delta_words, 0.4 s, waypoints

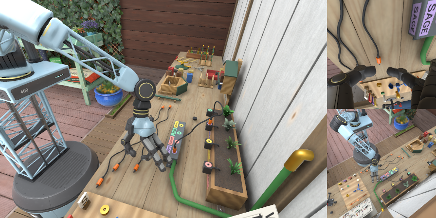R -74 526 416, -4 93 -37, 88 -14 -45, 25, tips 0 -25 158, 30 125 157, 0 23 160, -30 124 157. Camera 586, 3 56 83, 100 -5 0

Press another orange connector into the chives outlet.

R left 6 down 14 near 10 tipnear 3 ccw 8 tipleft 6 open 1t500500500i500501500m500500500r500499501
